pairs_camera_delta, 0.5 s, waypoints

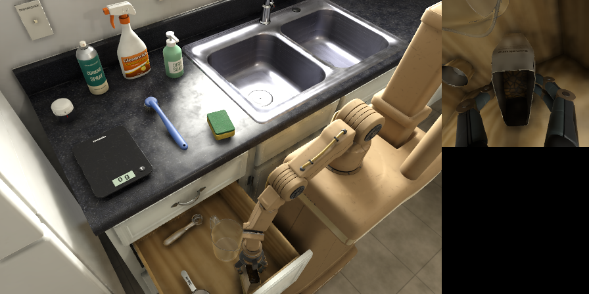R 99 414 1062, 2 74 67, 98 -15 13, 50, tips 0 -32 122, 10 33 123, -10 33 123. Camera 1224, 1 -63 -78

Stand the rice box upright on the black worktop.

position x=+0 y=+0 z=-1 rotation rx=+0.0 ry=-0.1 rz=+0.1 grip=-7 thumb thumb_x=+0 thumb_y=+2 thumb_z=+0 index index_x=+0 index_y=-6 index_z=+0 middle middle_x=+0 middle_y=-6 middle_z=+0
